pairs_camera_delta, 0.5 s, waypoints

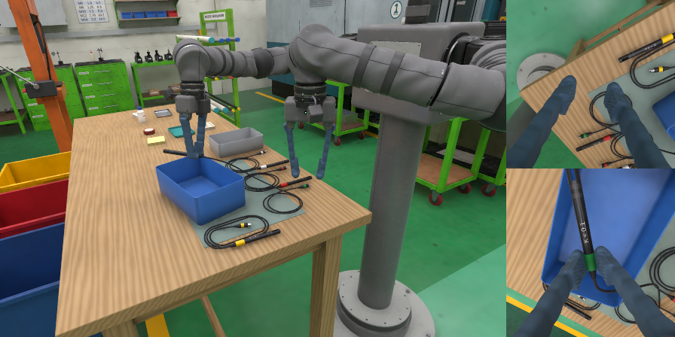R -162 -43 871, -2 94 33, 40 -29 87, 11. L 122 4 693, 5 90 44, -97 -5 23, 36. Camera 487, -5 -90 -43

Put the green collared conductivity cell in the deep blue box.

R: position x=-7 y=+75 z=+42 rotation rx=-0.5 ry=+5.5 rz=+2.6 grip=-11 | L: position x=+0 y=+0 z=+0 rotation rx=+0.0 ry=+0.1 rz=+0.1
